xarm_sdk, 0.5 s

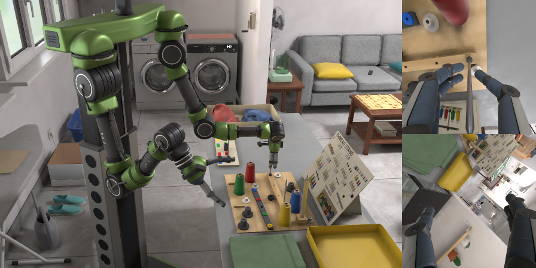R 540 -169 1231, 62 61 -50, -20 73 65, 126, tips 0 -75 146, 12 74 147, -12 74 147. L 455 552 891, 0 0 -100, -37 93 0, 20, tips 0 19 145, 12 -18 146, -12 -17 146. Base. Camera 1007 -1124 1932, -45 77 -45, 87 50 0
right.set_servo_cartesian([540.5, -168.8, 1230.6, 127.4, 35.4, 158.3])
right.set_gripper_position(850)
right.move_thumb(0.0, -74.9, 145.6)
right.move_index(11.5, 73.7, 146.7)
right.move_middle(-11.5, 73.7, 146.7)
left.set_servo_cartesian([454.9, 551.6, 890.9, -179.9, -0.1, -158.5])
left.set_gripper_position(132)
left.move_thumb(0.0, 19.1, 145.5)
left.move_index(11.5, -17.6, 146.5)
left.move_middle(-11.5, -17.5, 146.2)
base.move(0.0, 0.0, 0.0)

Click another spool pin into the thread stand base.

right.set_servo_cartesian([540.3, -169.1, 1230.6, 127.4, 35.4, 158.3])
right.move_index(11.5, 73.6, 146.8)
right.move_middle(-11.5, 73.6, 146.8)
left.set_servo_cartesian([454.9, 551.9, 881.1, -180.0, 0.1, -158.5])
left.set_gripper_position(97)
left.move_thumb(0.0, 15.2, 145.5)
left.move_index(11.5, -13.6, 146.5)
left.move_middle(-11.5, -14.5, 146.2)
base.move(-0.1, 0.1, 0.0)
